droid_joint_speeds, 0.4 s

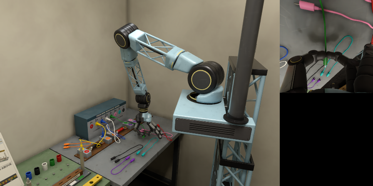R joints 19 67 -25 115 73 28 71, 430 -312 37, -9 13 -99, -99 -11 8, 0, tips 0 -13 158, 30 118 162, 0 8 160, -30 115 165. Torso joints 737. Base. Camera 78 1042 832, 26 -91 -32, -96 -28 1

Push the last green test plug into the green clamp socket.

[-0.25, -0.17, -0.20, -0.01, -0.58, 0.02, 0.33, 1.00, 0.000, 0.008, -0.006, 0.000, -0.017, 0.012, 0.000, -0.010, -0.007, 0.000, -0.005, 0.004, 0.002, 0.000, 0.000, 0.000]
